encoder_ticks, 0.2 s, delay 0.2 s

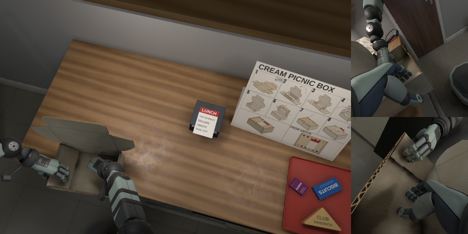R joints 110 8 35 86 0 -18 -73, 515 20 874, -2 1 -100, 24 97 1, 32, tips 14 16 104, 17 60 105, 4 61 105, -10 63 102. L joints 123 34 19 100 -7 -40 -82, 438 154 910, -28 -11 -95, -22 97 -5, 53, tips 12 -7 105, 18 -72 105, 3 -73 105, -10 -73 102. Torso joints 735. Base. Camera 406 -318 1952, 35 11 -93, 30 -95 0
3303,2140,2447,3024,2043,1848,1222,32,14,16,104,17,60,105,4,61,105,-10,63,102,3445,2435,2264,3188,1964,1591,1119,53,12,-7,105,18,-72,105,3,-73,105,-10,-73,102,735,0,0,2048

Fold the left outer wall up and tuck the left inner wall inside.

3284,2141,2442,3017,2038,1850,1214,17,13,21,104,17,60,105,4,61,105,-10,63,102,3398,2423,2254,3125,1951,1528,1086,41,13,-15,105,18,-68,105,3,-70,105,-10,-72,102,734,0,0,2048
